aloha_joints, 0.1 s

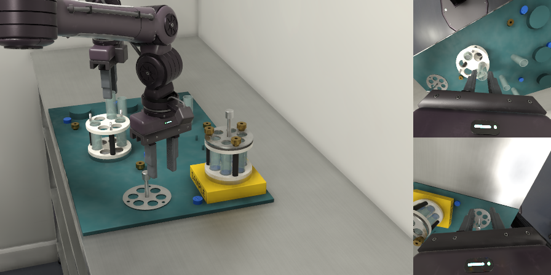R joints 123 60 -133 107 -72 11 22, 450 -334 132, -1 0 -100, -94 -34 1, 35. L joints 111 17 -109 106 -71 16 149, 420 19 161, 0 -1 -100, 51 86 -1, 25. Torso joints 822. Base. Camera 173 -1420 748, 29 85 -44, 95 -32 0
[1.945, 0.291, -1.908, 1.858, -1.241, 0.277, 2.593, 0.22, 2.146, 1.053, -2.326, 1.870, -1.263, 0.192, 0.392, 0.32, 0.822, 0.000, 0.000, 0.000]

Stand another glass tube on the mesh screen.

[1.906, 0.280, -1.930, 1.853, -1.221, 0.230, 2.596, 0.14, 2.146, 1.053, -2.326, 1.870, -1.263, 0.192, 0.393, 0.32, 0.822, 0.000, 0.000, 0.000]
